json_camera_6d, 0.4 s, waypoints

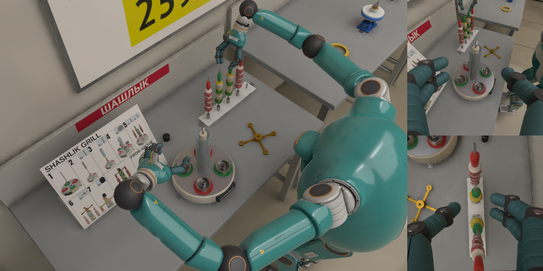R 92 -302 1542, -35 80 48, -72 -56 42, 40, tips 0 -29 146, 12 28 147, -12 28 147. L -91 56 1068, 36 -35 86, 91 32 -24, 73, tips 0 45 146, 12 -44 147, -12 -44 147. Base. Camera 1334, 0 -60 -80
{"right": {"position": [0.092, -0.302, 1.542], "rotation": [-0.605, 0.198, -0.771, -0.715, -0.561, 0.417], "gripper": 0.040, "thumb": [0.000, -0.029, 0.146], "index": [0.012, 0.028, 0.147], "middle": [-0.012, 0.028, 0.147]}, "left": {"position": [-0.091, 0.056, 1.068], "rotation": [0.193, -0.878, -0.439, 0.914, 0.323, -0.244], "gripper": 0.073, "thumb": [0.000, 0.045, 0.146], "index": [0.012, -0.044, 0.147], "middle": [-0.012, -0.044, 0.147]}, "base": [0.000, 0.000, 0.000]}

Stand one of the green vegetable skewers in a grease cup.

{"right": {"position": [0.090, -0.299, 1.545], "rotation": [-0.605, 0.197, -0.771, -0.714, -0.562, 0.417], "gripper": 0.038, "thumb": [0.000, -0.027, 0.146], "index": [0.012, 0.026, 0.147], "middle": [-0.012, 0.026, 0.147]}, "left": {"position": [-0.092, 0.056, 1.060], "rotation": [0.200, -0.867, -0.457, 0.905, 0.342, -0.253], "gripper": 0.073, "thumb": [0.000, 0.046, 0.146], "index": [0.012, -0.045, 0.147], "middle": [-0.012, -0.045, 0.147]}, "base": [0.000, 0.000, 0.000]}
